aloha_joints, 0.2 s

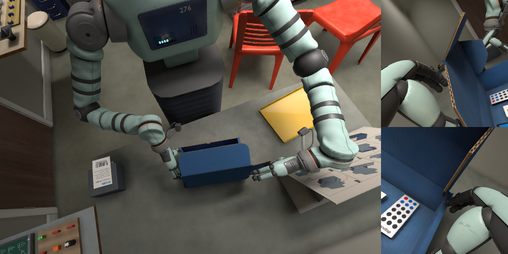R joints 19 37 -43 121 37 -89 99, 399 -115 88, 3 29 -96, 99 -14 -1, 81, tips 14 -13 102, 18 90 104, 3 89 105. L joints 43 37 -27 68 138 -87 -38, 509 140 184, -13 -51 -85, -23 85 -47, 57, tips 11 -4 104, 18 -74 105, 3 -74 105. Torso joints 328. Base. Camera 555 -33 803, -38 -1 -93, 25 96 -11
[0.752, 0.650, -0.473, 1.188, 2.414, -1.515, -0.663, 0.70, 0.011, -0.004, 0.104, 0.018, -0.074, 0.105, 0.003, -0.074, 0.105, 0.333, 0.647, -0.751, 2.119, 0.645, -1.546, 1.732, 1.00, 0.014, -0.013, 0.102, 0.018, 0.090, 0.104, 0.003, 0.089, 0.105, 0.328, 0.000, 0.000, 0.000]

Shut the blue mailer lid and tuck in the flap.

[0.716, 0.678, -0.496, 1.271, 2.356, -1.412, -0.534, 0.77, 0.014, 0.000, 0.105, 0.018, -0.076, 0.105, 0.003, -0.077, 0.105, 0.329, 0.637, -0.769, 2.079, 0.626, -1.524, 1.725, 0.92, 0.009, -0.004, 0.103, 0.014, 0.074, 0.107, 0.003, 0.090, 0.105, 0.327, 0.000, 0.000, 0.000]
